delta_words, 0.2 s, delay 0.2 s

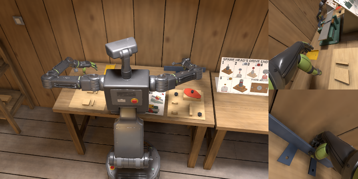R 414 1458 1687, 19 96 19, 9 -21 97, 26, tips 15 27 124, 21 67 125, 4 68 125, -12 69 122, -28 71 109. L -409 1333 1505, 23 97 12, -86 26 -44, 89, tips 16 6 124, 21 -99 125, 4 -99 125, -13 -99 121, -27 -98 106. Base. Camera 1501, -2 72 70, 100 3 0

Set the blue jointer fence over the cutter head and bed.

R down 9 tipaway 0 open 3t500498500i500501500m500500500r500501500l500500500 L right 0 open 1t500500501i500500500m500500500r500499500l500498499
